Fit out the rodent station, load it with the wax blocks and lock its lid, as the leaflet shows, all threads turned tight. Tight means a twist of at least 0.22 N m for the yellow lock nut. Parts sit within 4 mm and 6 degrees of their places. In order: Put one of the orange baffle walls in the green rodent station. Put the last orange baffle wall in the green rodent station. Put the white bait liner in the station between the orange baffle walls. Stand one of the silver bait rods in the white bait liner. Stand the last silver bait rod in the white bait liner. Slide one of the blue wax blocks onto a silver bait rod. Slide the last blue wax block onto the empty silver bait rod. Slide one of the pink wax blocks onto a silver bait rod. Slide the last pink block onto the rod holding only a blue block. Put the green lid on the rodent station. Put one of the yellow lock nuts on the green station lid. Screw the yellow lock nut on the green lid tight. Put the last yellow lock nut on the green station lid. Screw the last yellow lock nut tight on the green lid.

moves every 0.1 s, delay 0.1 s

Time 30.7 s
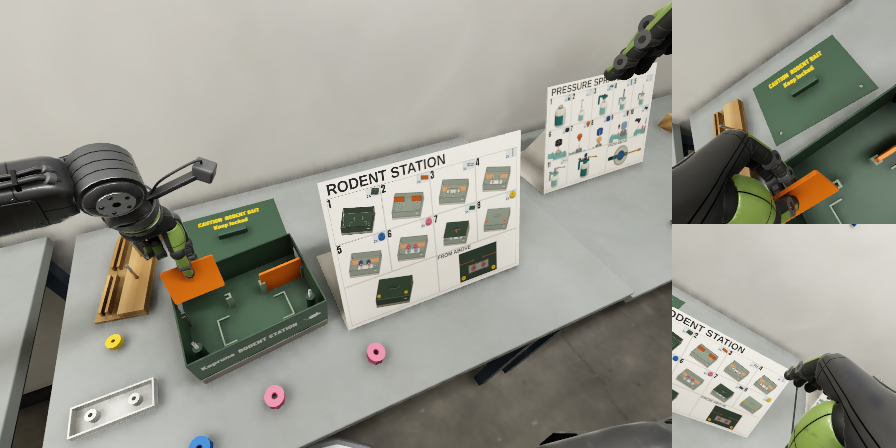C549 R579534323500600499480501598096t515488623i521606624m504606625r487607622l472604602e631531262 L440612326520592467542461418000t515461624i524446625m506445625r490457556l478458551e384539273

L497523497
L498518498
L498510500
L498504501
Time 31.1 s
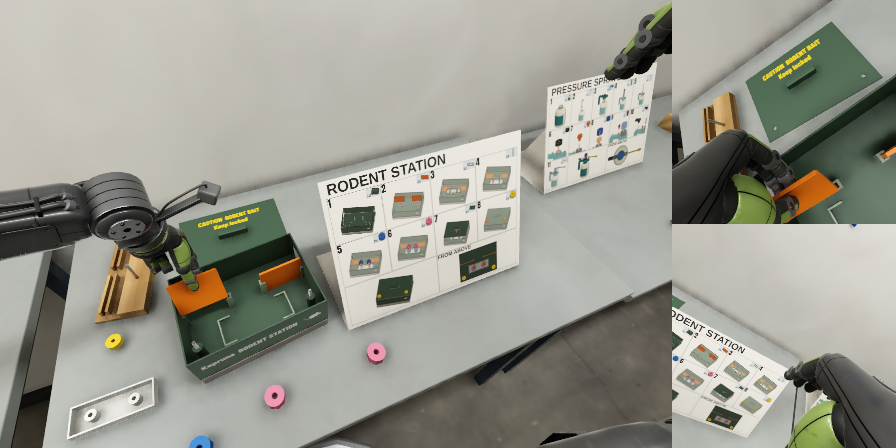C549 R579533323500600499480501598096t515488623i521606624m504606625r487607622l472604602e631531262 L440621325521592467542461418000t515461624i524446625m506445625r490457556l478458551e384543273

L497501502
L498500501501500500500
L500498497507500503500
L503497492513500507500
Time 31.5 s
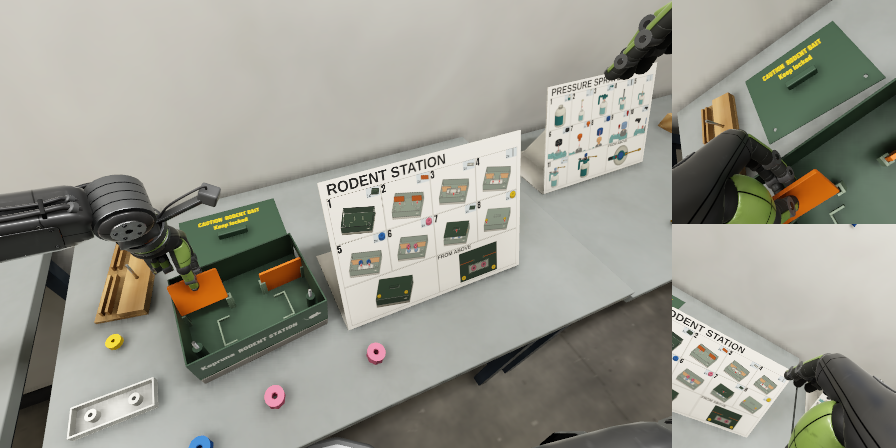C549 R579534323500600499480501598096t515488623i521606624m504606625r487607622l472604602e631531262 L439622326520593468543462418000t515461624i524446625m506445625r490457556l478458551e384543273

L505497488516500509500
L505497488517500509500
L505499488517500508500
L505499489516500507500
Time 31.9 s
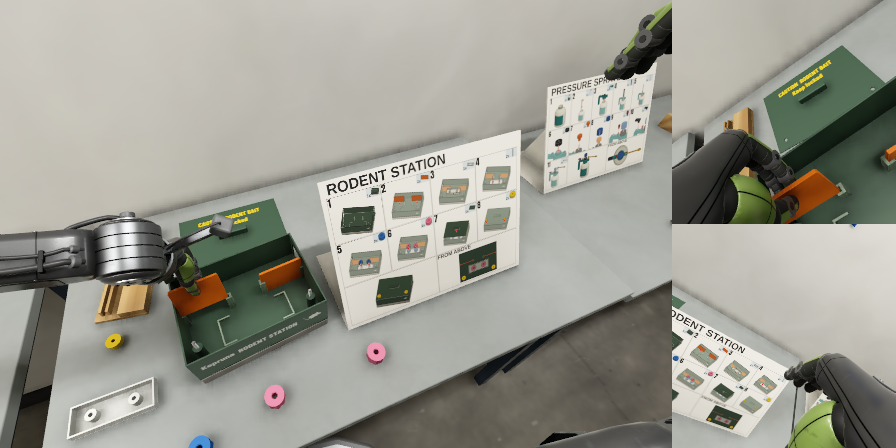C549 R579534323500600499480501598096t515488623i521606624m504606625r487607622l472604602e631531262 L440621323508599491546488412000t515461624i524446625m506445625r490457556l478458551e383544272

L504499492510501504500
Le503498503
hold
hold
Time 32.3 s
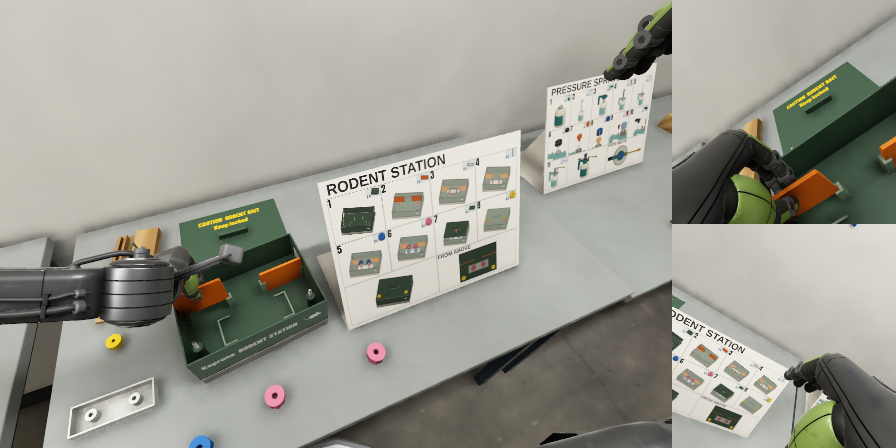C549 R579534323500600499480501598096t515488623i521606624m504606625r487607622l472604602e631531262 L442622321503600503545501411000t515461624i524446625m506445625r490457556l478458551e384547273

L499500499
hold
L499504499
L499513499
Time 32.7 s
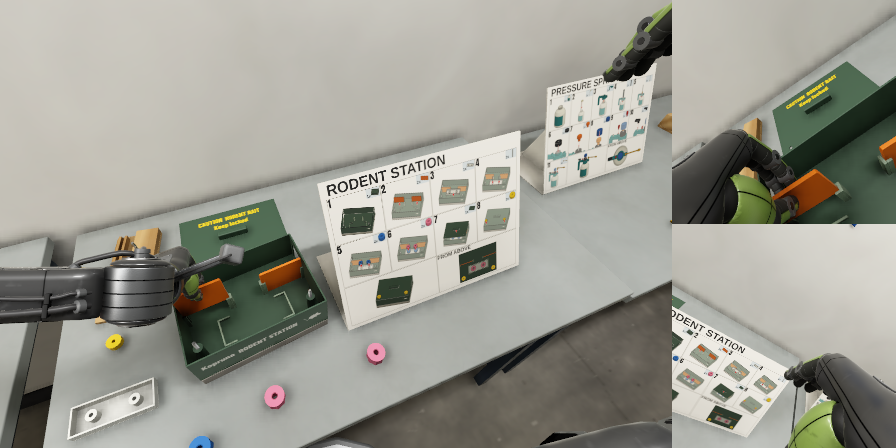C549 R579534323500600499480501598096t515488623i521606624m504606625r487607622l472604602e631531262 L442622321503600502545501411000t515461624i524446625m506445625r490457556l478458551e384546274

L500520498
L500520498
L500515499
hold
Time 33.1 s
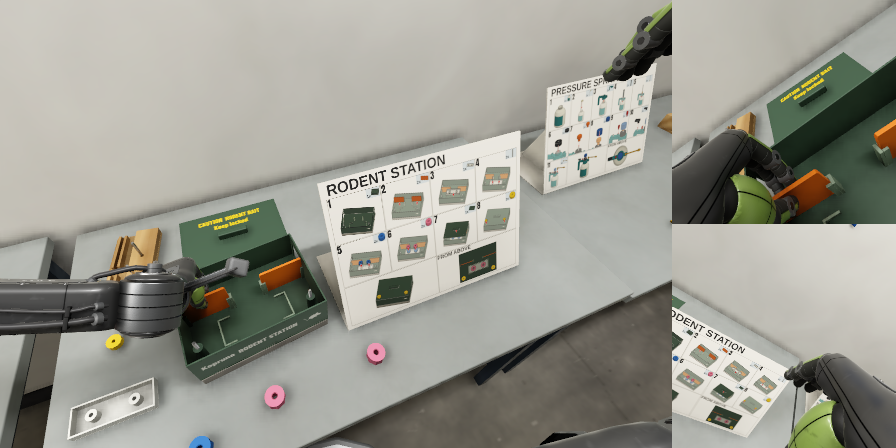C549 R579534323500600499480501598096t515488623i521606624m504606625r487607622l472604602e631531262 L442630321503600502545501411000t515461624i524446625m506445625r490457556l478458551e385551275

hold
hold
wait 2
Lt501490497i499506498m500505498
Lt500497499i500502499m500502499
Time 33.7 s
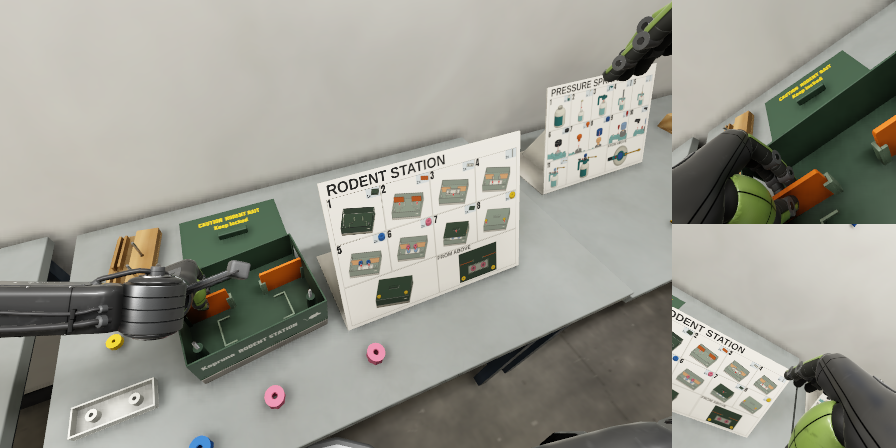C549 R579534323500600499480501598096t515488623i521606624m504606625r487607622l472604602e631531262 L442631321503600502545501411000t515461624i524446625m506445625r490457556l478458551e385552275

Lt500501500i500499500m500499500
Lt500503500i500497500m500497500
Lt500505500i500495500m500495500
Lt500517500i500482500m500483500r500500503l500502504
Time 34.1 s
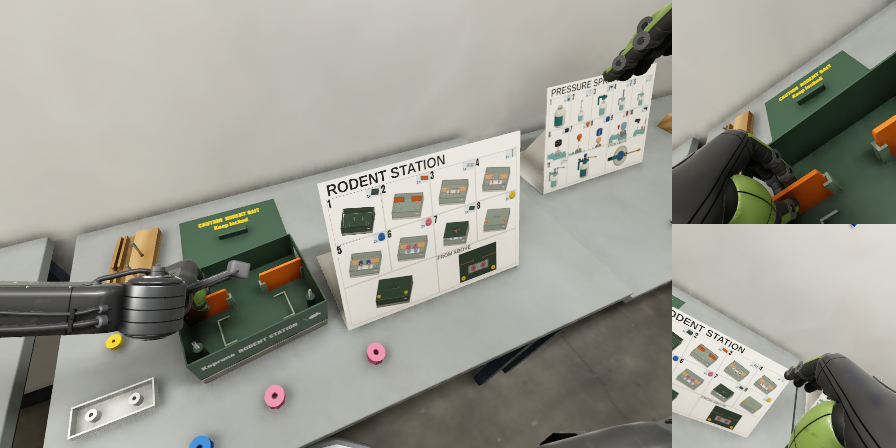C549 R579534323500600499480501598096t515488623i521606624m504606625r487607622l472604602e631531262 L442631321503600502545501411005t515463624i524444625m506443625r490457556l478458551e385552275

Lt500527500i500473500m500473500r500501504l500501503
Li500477500r500502507l501502506
Lm500487500r500501504l500500503
Lr500499503l500500503
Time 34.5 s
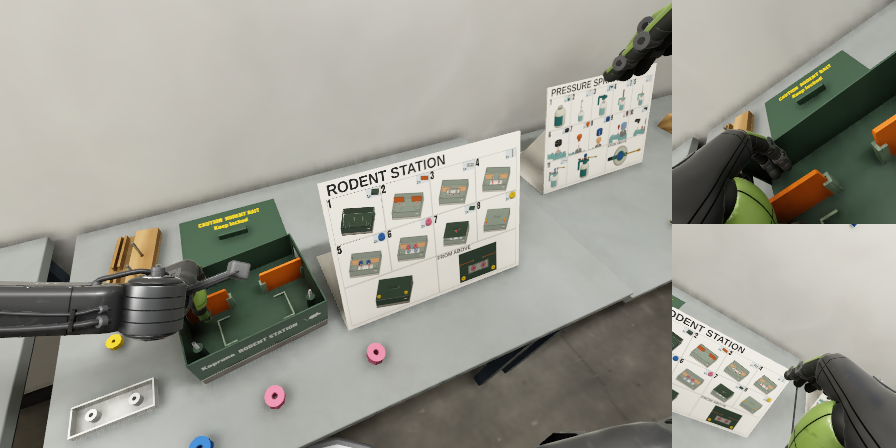C549 R579534323500600499480501598096t515488623i521606624m504606625r487607622l472604602e631531262 L442631321503600502545501411056t515488624i524417625m506417625r490459562l478460556e385552275

Lr500500502l500500502
Lr500500502
hold
Lr500501501l501500501
Lr500501501
Ll500501501
Lr500500501l500501501
hold
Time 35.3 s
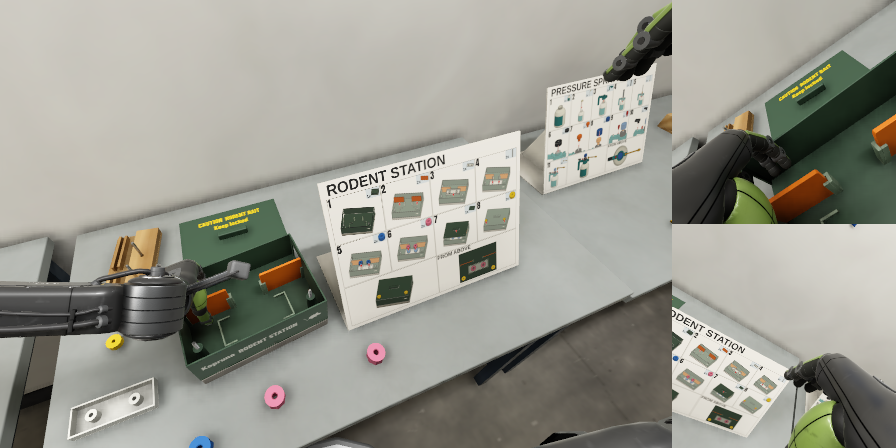C549 R579534323500600499480501598096t515488623i521606624m504606625r487607622l472604602e631531262 L442631321503600502545501411061t515491624i524415625m506415625r490460566l478461560e385552275

hold
L500497499
L500494499
L499489499
L499484499
L499478498e499486499
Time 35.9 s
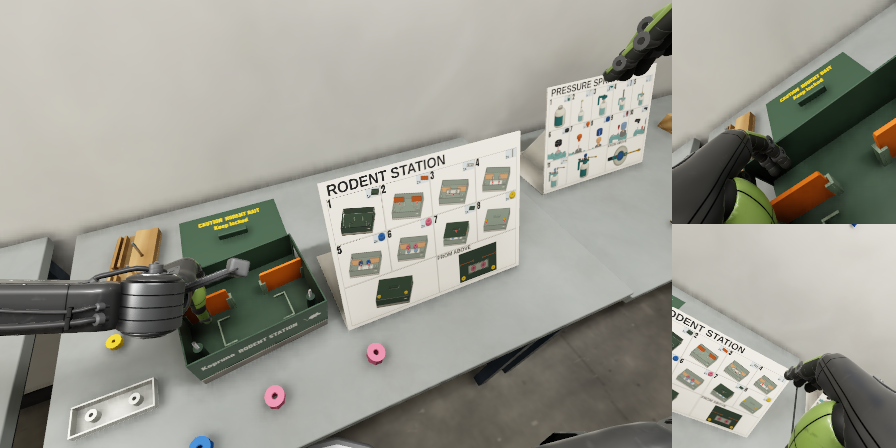C549 R579534323500600499480501598096t515488623i521606624m504606625r487607622l472604602e631531262 L442629321503600502545501411061t515491624i524415625m506415625r490459566l479461560e385551274

L498474498
L492474494
L483476489
L471480482499501501500
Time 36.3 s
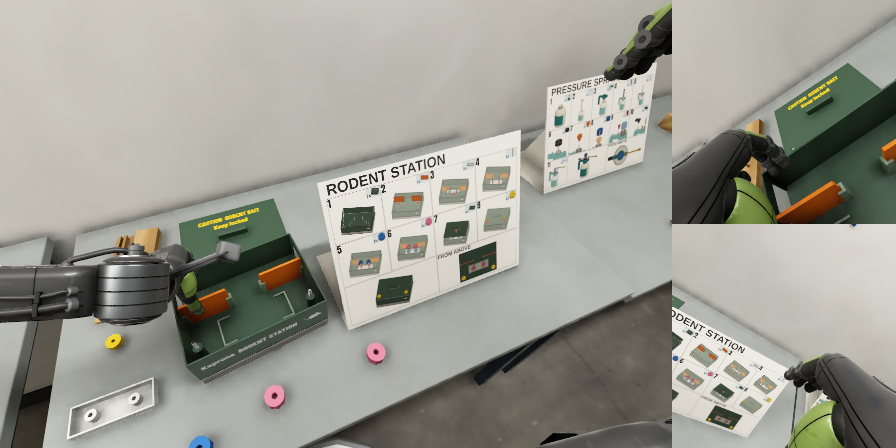C549 R579534323500600499480501598096t515488623i521606624m504606625r487607622l472604602e631531262 L441619320503600502545501411061t515491624i524415625m506415625r490459566l479461560e383544272

L463486476499502501500
L460499473499503501500e476501444
L462511472e481506445
L467523472500502501500e486512450
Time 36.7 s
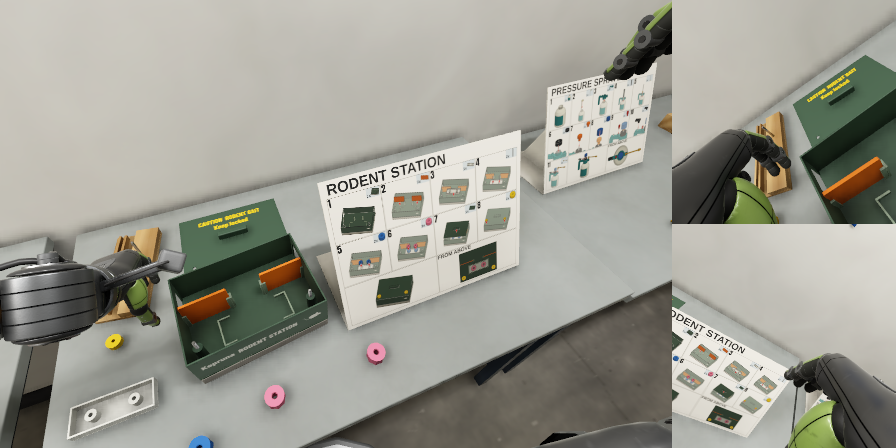C549 R579533323500600499480501598096t515488623i521606624m504606625r487607622l472604602e631531262 L427613312502600501543500410061t515491624i524415625m506415625r490459566l479461560e373542252

Re500500501 L472532472499503501500e491519452
L477536468499503501500
L480534465499502501500
L485527462500502501500
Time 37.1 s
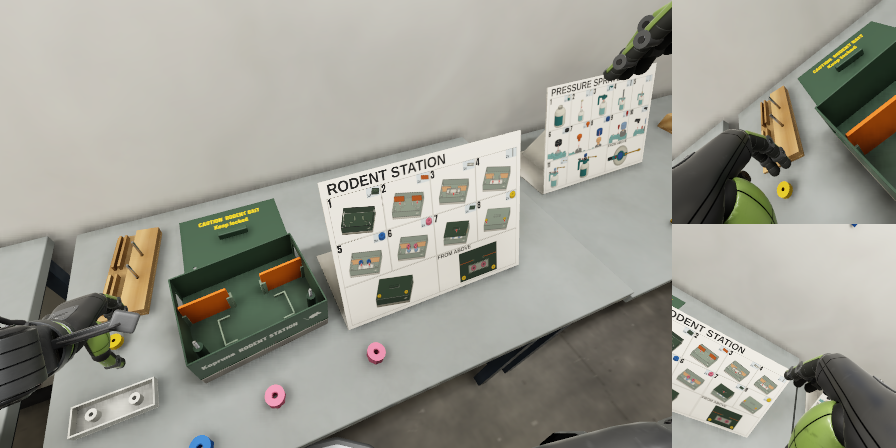C549 R579534323500600499480501598096t515488623i521606624m504606625r487607622l472604602e631531263 L415626299501600500540500408061t515491624i524415625m506415625r490459566l479461560e368549231

L488520461500502500500
L492514469
L495510480500501500500
L498506490
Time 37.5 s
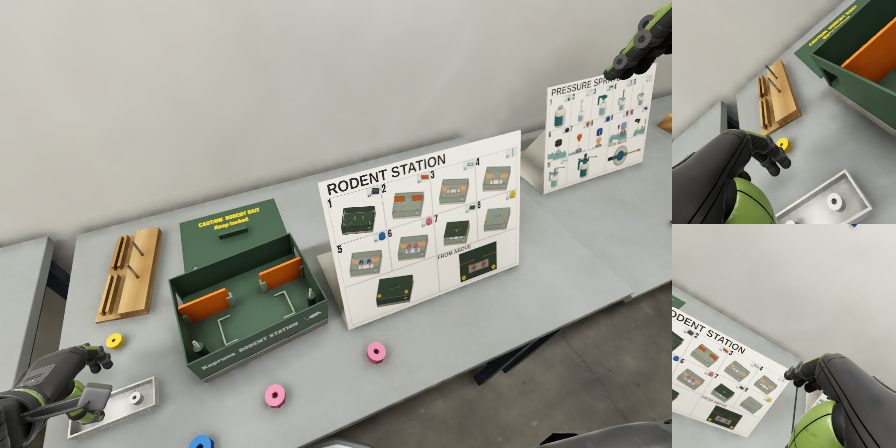C549 R579533323500600499480501598096t515488623i521606624m504606625r487607622l472604602e631531263 L409635285500600500537500407061t515491624i524415625m506415625r490459566l479461560e369551215

hold
hold
hold
hold
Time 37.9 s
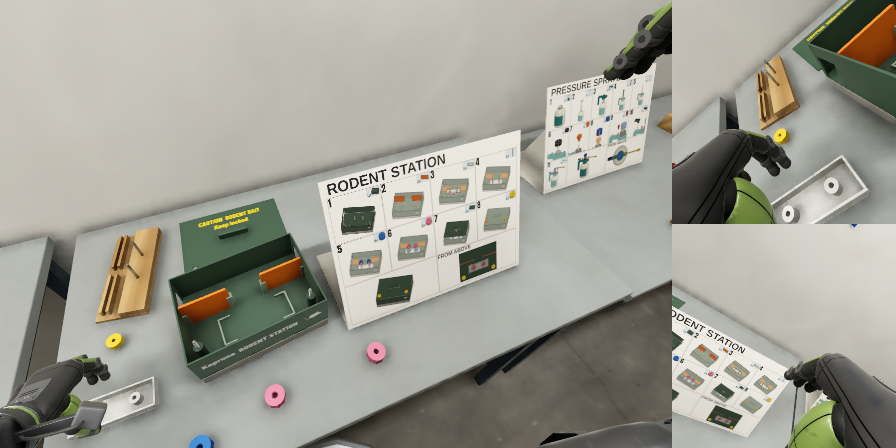C549 R579533323500600499480501598096t515488623i521606624m504606625r487607622l472604602e631531263 L409637282500600500537500407061t515491624i524415625m506415625r490459566l479461560e369550213

hold
L500500501
hold
hold
hold
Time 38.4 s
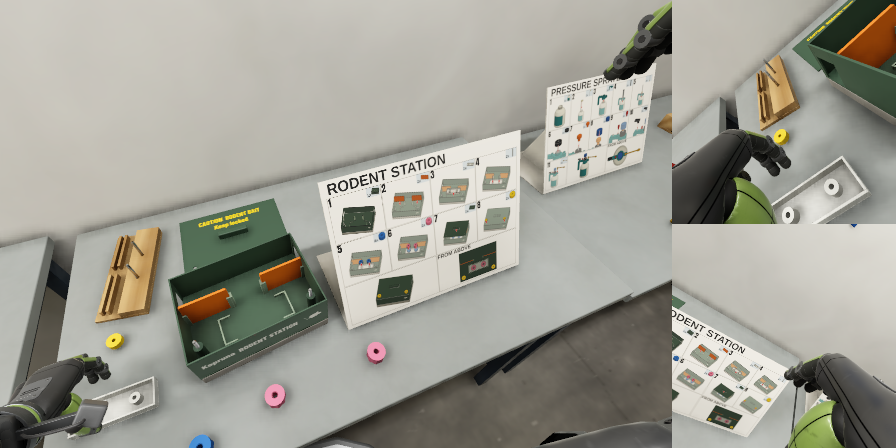C549 R579533323500600499480501598096t515488623i521606624m504606625r487607622l472604602e631531263 L409637282500600500537500407061t515491624i524415625m506415625r490459566l479461560e369551213

L503505500
L505512500
Re501500500 L503518500e499509517
L502521500500499500500
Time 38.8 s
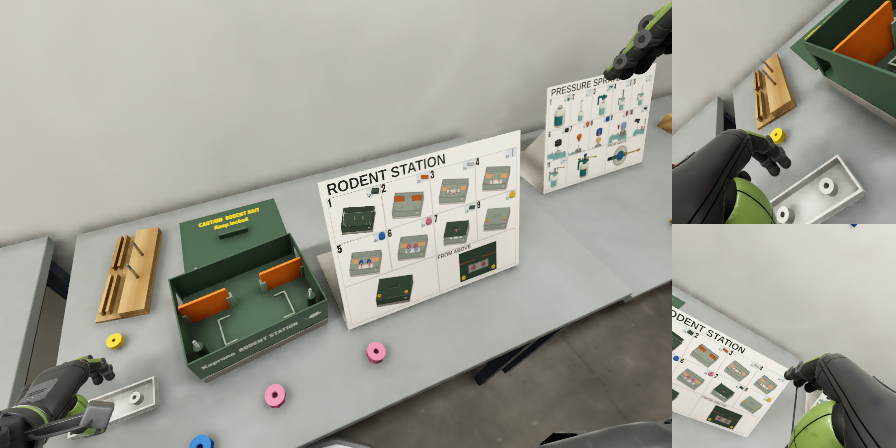C549 R579533323500600499480501598096t515488623i521606624m504606625r487607622l472604602e631531263 L410640282500600500537500407061t515491624i524415625m506415625r490459566l479461560e369551217

L501520499
L500513500
L500506500
hold
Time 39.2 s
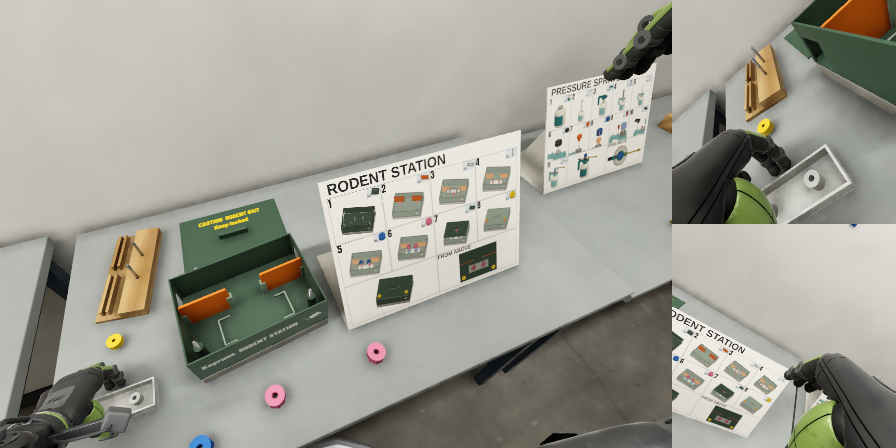C549 R579534323500600499480501598096t515488623i521606624m504606625r487607622l472604602e631531263 L410648282500600500537500407061t515491624i524415625m506415625r490459566l479461560e369555222

hold
hold
Lt500494500i500505500m500505500
hold
Li500505500m500505500
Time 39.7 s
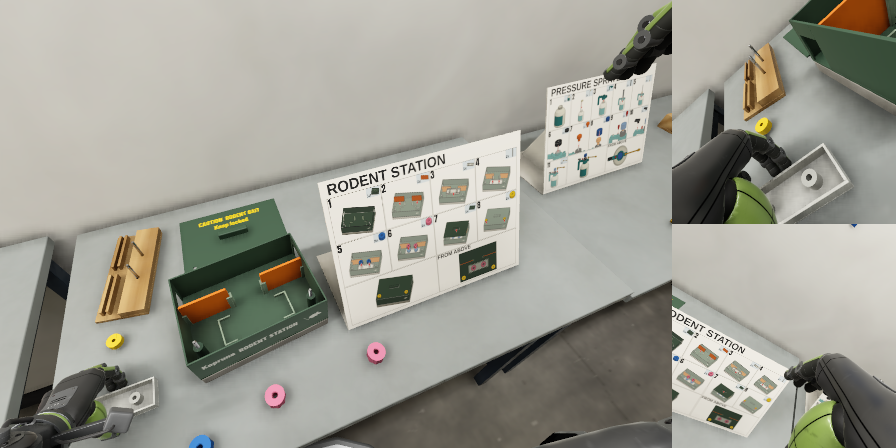C549 R579534323500600499480501598096t515488623i521606624m504606625r487607622l472604602e631531263 L410648282500600500537500407056t515488624i524418625m506418625r490459566l479461560e368555223

Lt500496500i500505500m500505500
Lt500496500i500505500m500505500
Li500505500m500505500
Lt500501500i500501500m501500500
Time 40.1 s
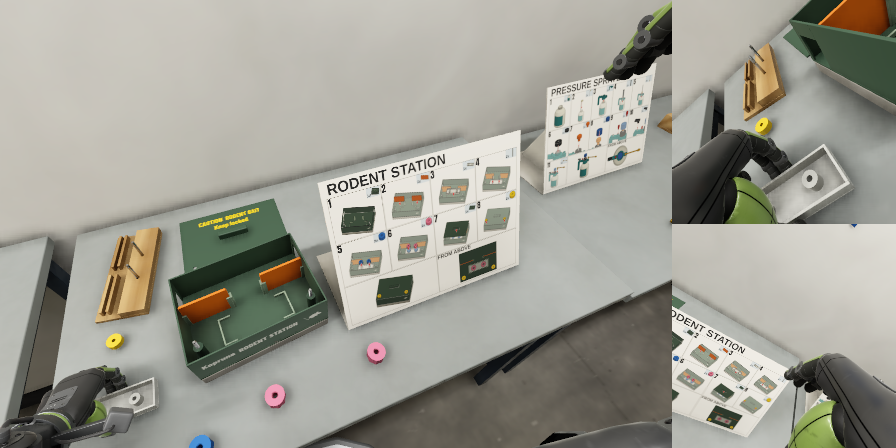C549 R579534323500600499480501598096t515488623i521606624m504606625r487607622l472604602e631531263 L410648282500600500537500407046t515484624i524423625m506423625r490459566l479461560e369555223

L500500499t501494499i499502499m500502499r500500499l500500499
Lt501486498i499505499m500505498r500500497l501500497
Lt501482497i499508499m499508498
Lr500500497l501499497
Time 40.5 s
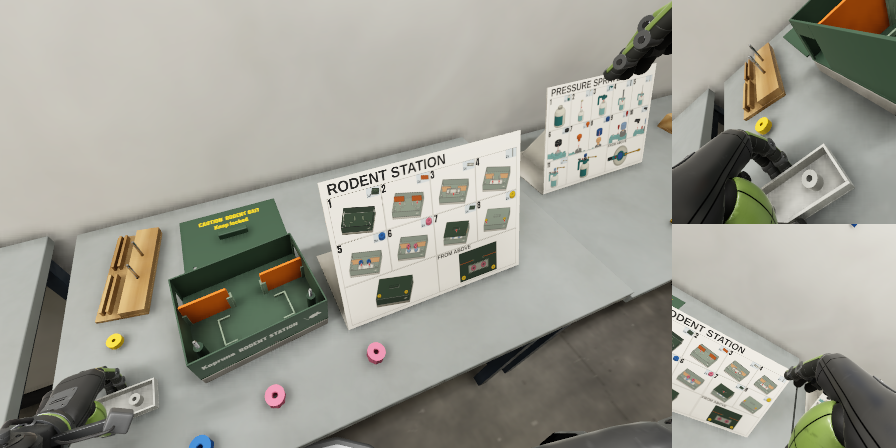C549 R579534323500600499480501598096t515488623i521606624m504606625r487607622l472604602e631531263 L410648282500600500537500407044t515483624i524424625m506424625r490460564l479461558e368555223

L499499500t501483498i499509499m500509499r500500497l501499497
L499497500m500509498r500500497
L500494500t501483497r500500497l500500498
L499488502r500500497l500500498
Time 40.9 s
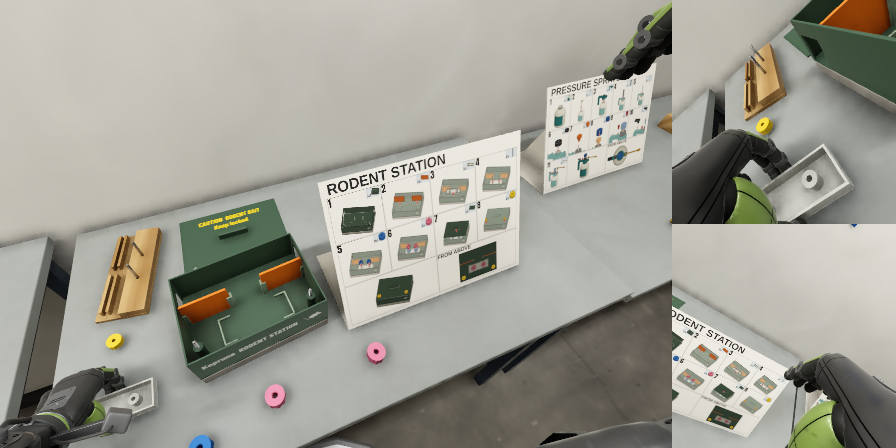C549 R579534323500600499480501598096t515488623i521606624m504606625r487607622l472604602e631531263 L410648282500600500538500407043t515483624i523425625m506425625r490460561l479460555e369555222

L496482507
L492475516r500499498l500499498
L488469527500499500500
L486465536
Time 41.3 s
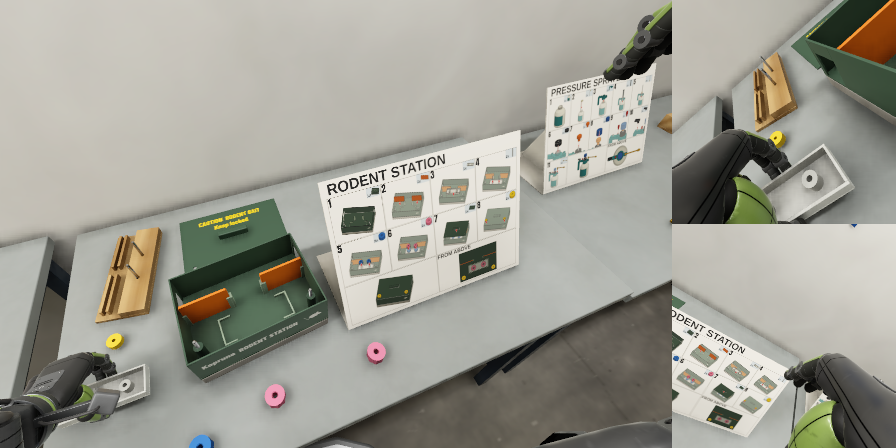C549 R579534323500600499480501598096t515488623i521606624m504606625r487607622l472604602e631531263 L408639287500600500538500407043t515483624i523425625m506425625r490459558l479460552e368553219

L486463541500498500500r499499499l500499499
L493462540
L503461536500498500500
L517463529r500499499
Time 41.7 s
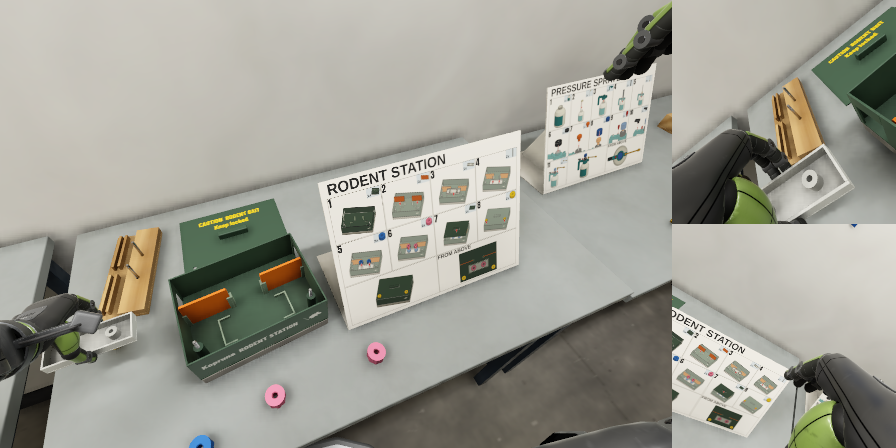C549 R579534323500600499480501598096t515488623i521606624m504606625r487607622l472604602e631531263 L404624304500600500540500408043t515483624i523425625m506425625r490458557l478458551e368551222

L530466523500498500500
L542473516500498500500e505493549
L551482511
L555491509500498500500
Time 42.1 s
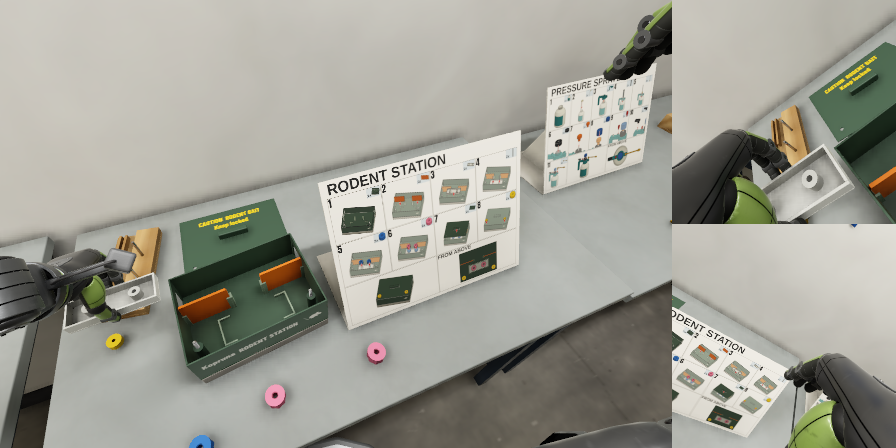C549 R579534323500600499480501598096t515488623i521606624m504606625r487607622l472604602e631531263 L418611313500600500542500409043t515483624i523425625m506425625r490457556l478458551e369549239

L556499507500498500500
L556505506501498500500e531507564
L556510506e539509562
L554514506500499500500e543513556
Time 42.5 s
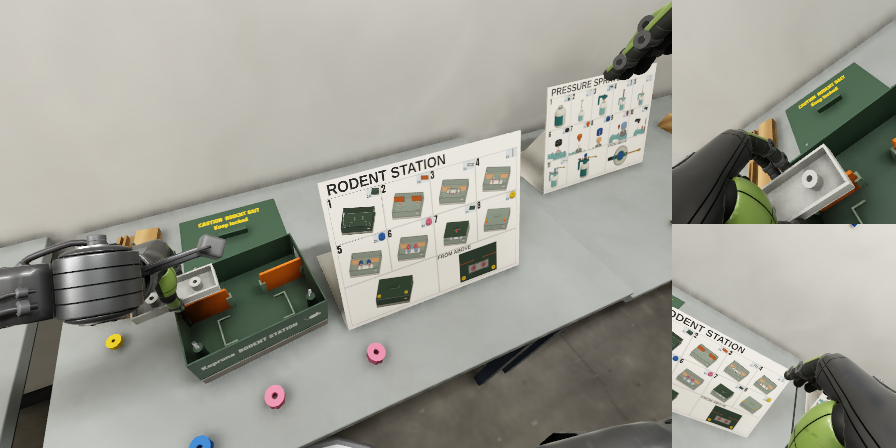C549 R579534323500600499480501598096t515488623i521606624m504606625r487607622l472604602e631531262 L442612316500600500545500410043t515483624i523425625m506425625r490457556l478458551e379550266

L551517505e545519547
L543516504500500499500e538518534
L530514502e529512522
L516509500e517509511
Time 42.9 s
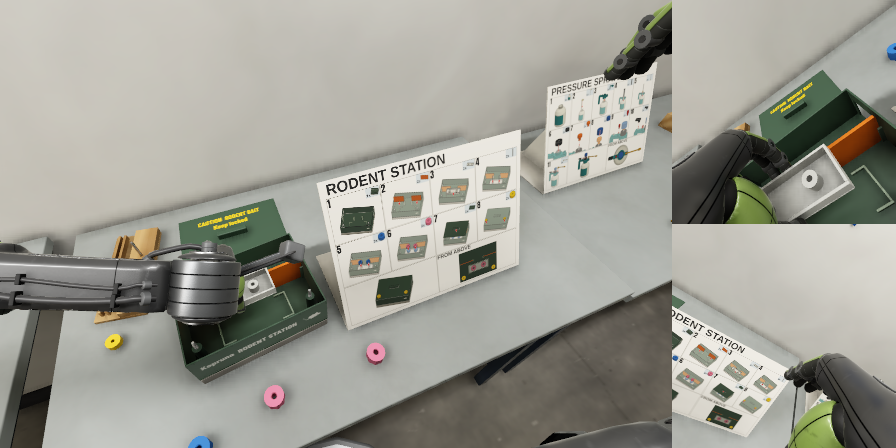C549 R579534323500600499480501598096t515488623i521606624m504606625r487607622l472604602e631531262 L461618318500600500545500411043t515483624i523425625m506425625r490457556l478458551e396557286

L505504499t500483497i500509499m500508498e508505504
hold
hold
hold
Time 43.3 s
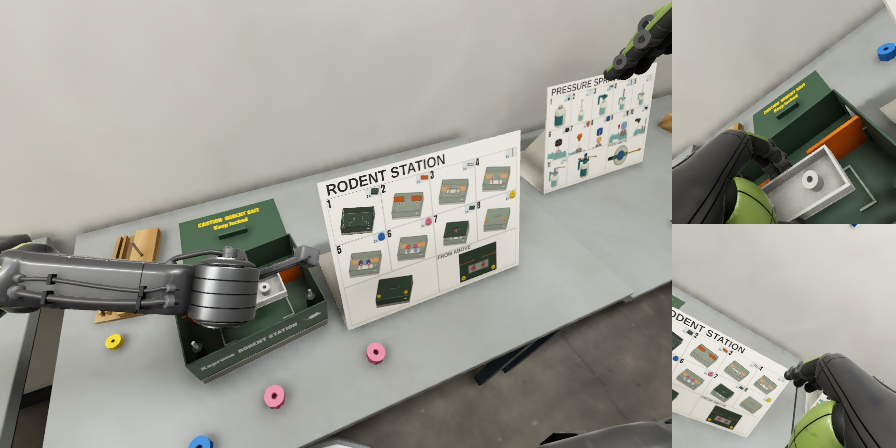C549 R579534323500600499480501598096t515488623i521606624m504606625r487607622l472604602e631531262 L464621319500600500545500411043t514483624i524425626m507424625r490457556l478458551e401559289

hold
hold
hold
hold
L499505499499498499500
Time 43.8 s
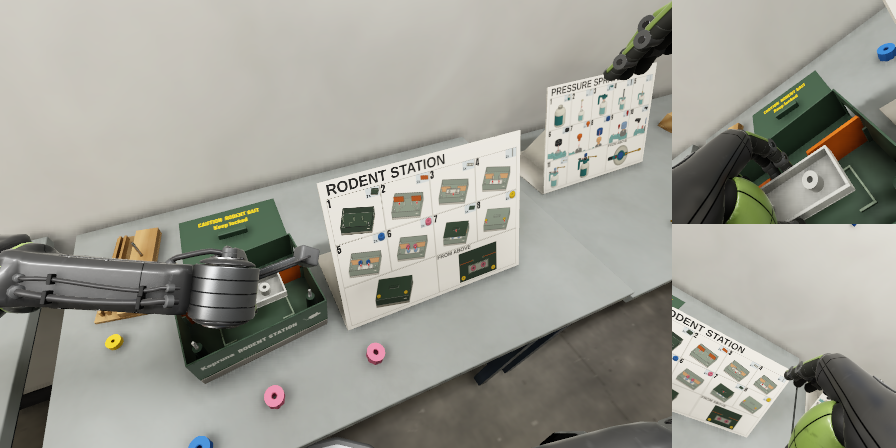C549 R579534323500600499480501598096t515488623i521606624m504606625r487607622l472604602e631531262 L464621319500600500545500411043t514483624i524425626m507424625r490457556l478458551e400559288

L500513500498497498500
L500521501497498497500
L499526501496500495500
L498528500496501494500
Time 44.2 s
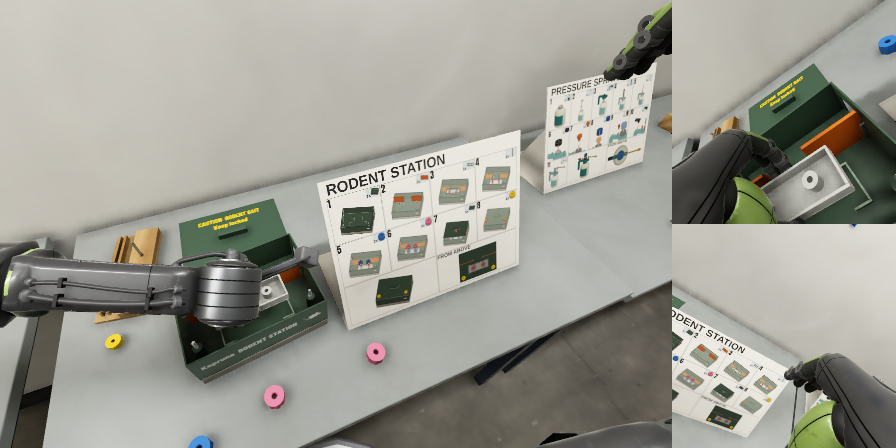C549 R579534323500600499480501598096t515488623i521606624m504606625r487607622l472604602e631531262 L465626319502600497548496412043t514483624i524425626m507424625r490457556l478458551e401562288

L497526499496501495500e495510493
L498520498498501497500e498507496
L499513498e500506498
L498506499
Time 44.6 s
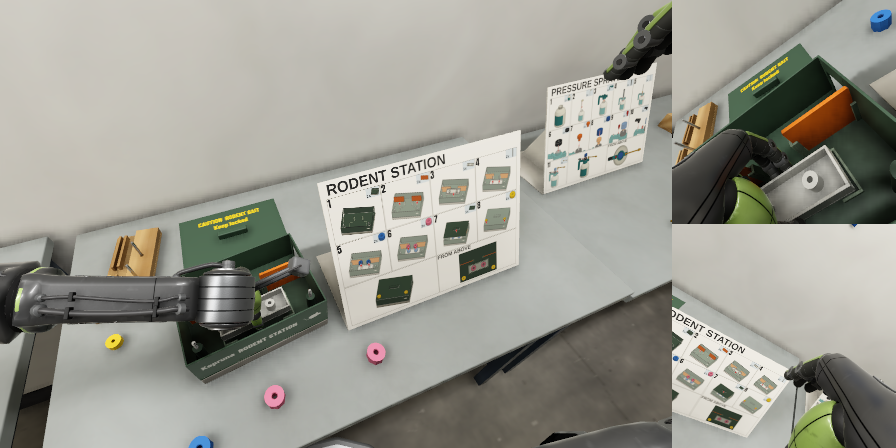C549 R579534323500600499480501598096t515488623i521606624m504606625r487607622l472604602e631531262 L464637319509599491546488412043t514483624i524425626m507424625r490457556l478458551e399567285

L496502500500501500500
L497501500499501502500t502483497
L498501499498500504500
L499501500498498504500
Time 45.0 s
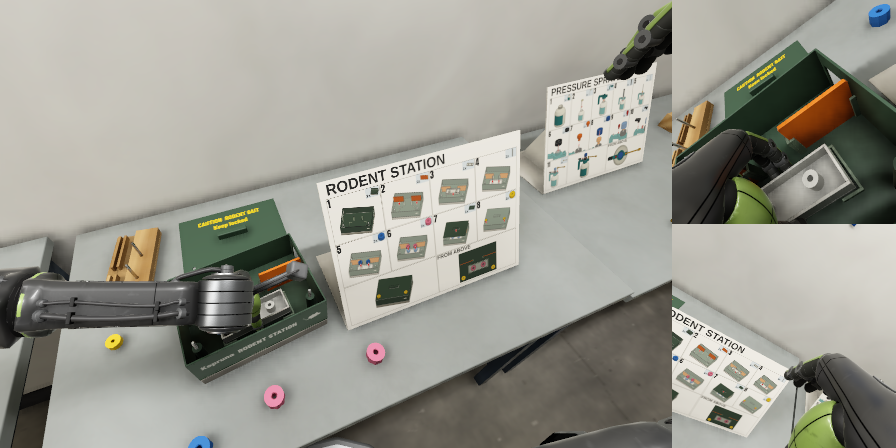C549 R579534323500600499480501598096t515488623i521606624m504606625r487607622l472604602e631531262 L464639319508599491545488412043t515483624i524425626m507425625r490457556l478458551e398568285

L499501501500496502500
L500502499505497503500
L501502496509500505500
L501502496507501504500
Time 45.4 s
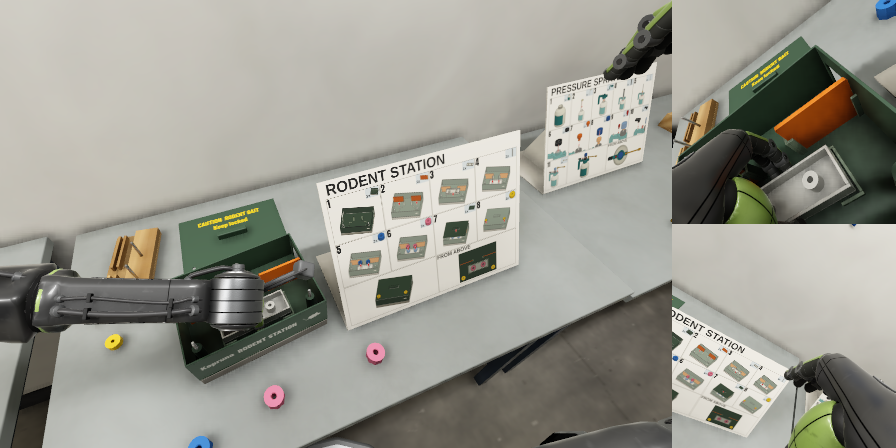C549 R579534323500600499480501598096t515488623i521606624m504606625r487607622l472604602e631531262 L464640320504600492549491413043t514483624i524425626m507424625r490457556l478458551e401569286

L500501497
hold
L499500499
hold
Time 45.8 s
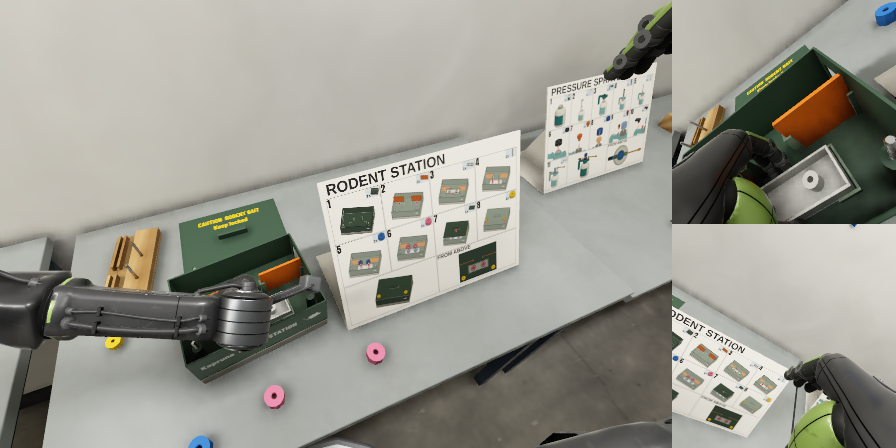C549 R579534323500600499480501598096t515488623i521606624m504606625r487607622l472604602e631531262 L464641319500600498548498412043t514483624i524425626m507424625r490457556l478458551e403570287

hold
Lt501487498i499506499m499506499
Lt500496500i500502500m500502500
Lt500501500i500499500m500499500
Lt500503500i500497500m500497500
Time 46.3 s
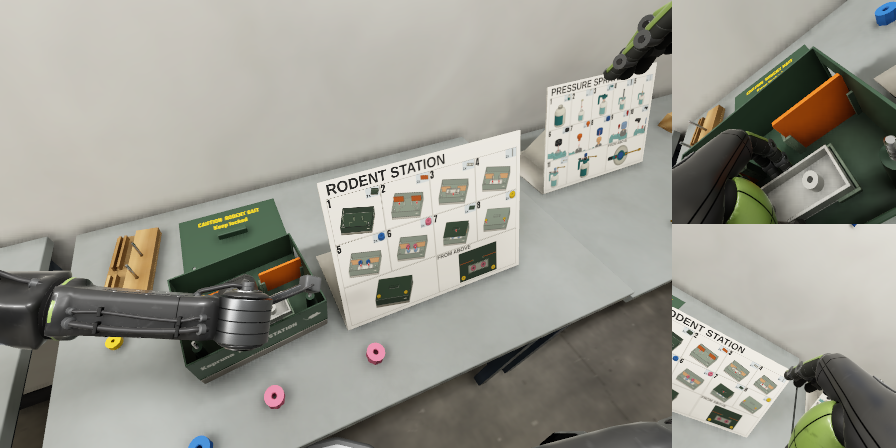C549 R579534323500600499480501598096t515488623i521606624m504606625r487607622l472604602e631531262 L464641319500600498548498412045t514484625i524424626m507424626r490457556l478458551e403571287

Lt500505500i500495500m500495500
Lt500505500i500493500m500494500r500500503l500502504
Lt501503500i499496500m500497500r500501504l500501503
Lr500502507l501502506
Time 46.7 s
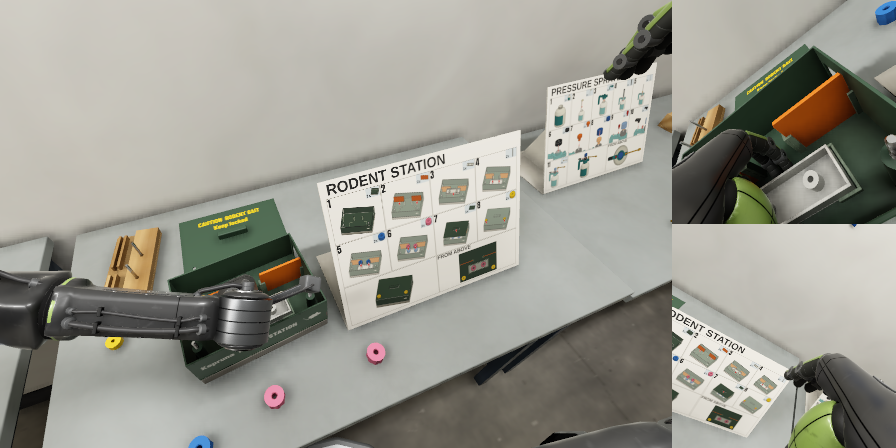C549 R579534323500600499480501598096t515488623i521606624m504606625r487607622l472604602e631531262 L464641319500600498548498412056t514489625i524418626m507418625r490458558l478460553e403571287

hold
Lr500499503l501501504
Lr500500502l500500502
Lt500499500r500500502
L500497499l500500501
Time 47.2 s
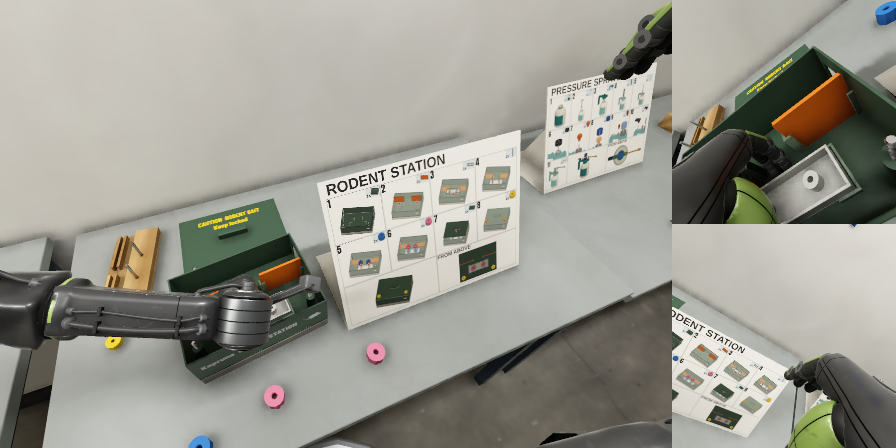C549 R579534323500600499480501598096t515488623i521606624m504606625r487607622l472604602e631531262 L464641319500600498548498412056t515489624i524418626m507418625r490459564l479461558e403571287

L500491498r500501501
L499484498e499489503
L499474499
L499466499
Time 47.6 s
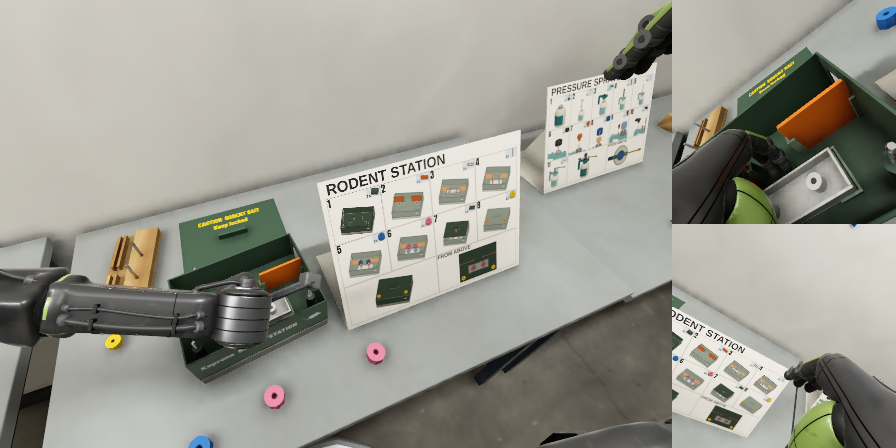C549 R579534323500600499480501598096t515488623i521606624m504606625r487607622l472604602e631531262 L464638319500600498548498412056t515488625i524418626m507418625r490460566l479461559e403569288

L499461499
L499460499e497478503
L500465499e498481503
L500474499e499486502
